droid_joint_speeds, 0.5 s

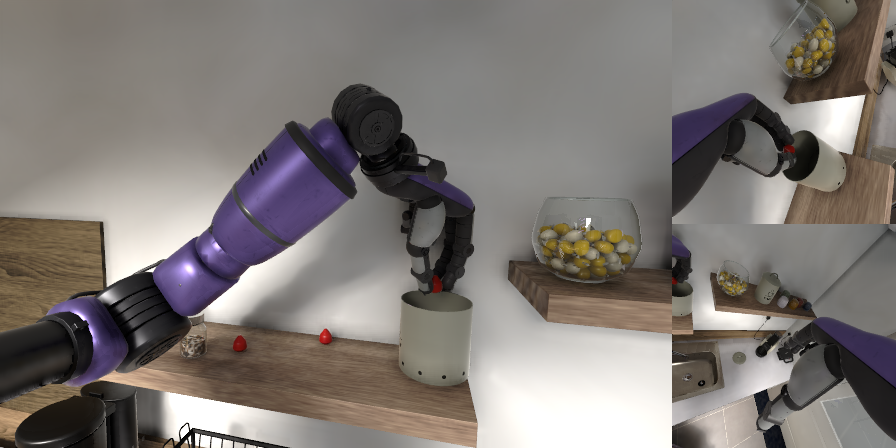R joints 140 13 -92 82 -78 92 -111, 663 7 1771, 0 0 -100, 100 0 0, 168, tips 26 -19 216, 37 182 218, 7 183 219, -22 184 213, -49 181 180. L joints 78 45 -38 93 43 -98 23, 893 547 1547, 16 19 -97, -98 -7 -18, 18, tips 27 -59 218, 41 -104 219, 11 -102 220, -18 -72 107, -38 -70 97. Torso joints 720. Camera 396 86 1716, 51 85 -10, 86 -51 1

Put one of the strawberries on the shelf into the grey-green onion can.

[0.00, 0.00, 0.00, 0.00, 0.00, 0.00, 0.00, 0.00, 0.000, 0.000, 0.000, 0.000, 0.000, 0.000, 0.000, 0.000, 0.000, 0.000, 0.000, 0.000, 0.000, 0.000, 0.000, -0.16, 0.04, 0.01, 0.09, -0.03, 0.08, 0.07, 0.98, 0.000, 0.000, 0.000, 0.000, 0.000, 0.000, 0.000, 0.000, 0.000, 0.000, 0.000, 0.000, 0.000, 0.000, 0.000, 0.000]
